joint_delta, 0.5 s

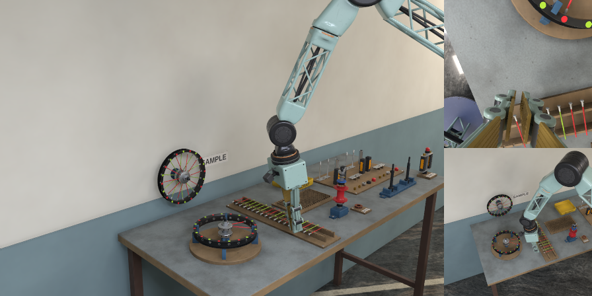R joints 2 53 106 -11 32 -19, 729 -60 72, -17 -9 -98, 44 -90 1, 10. Torso joints 260. Base. Camera 802 1319 733, 12 -95 -28, -99 -12 0

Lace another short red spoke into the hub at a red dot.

R473504541369475424500 B500500500
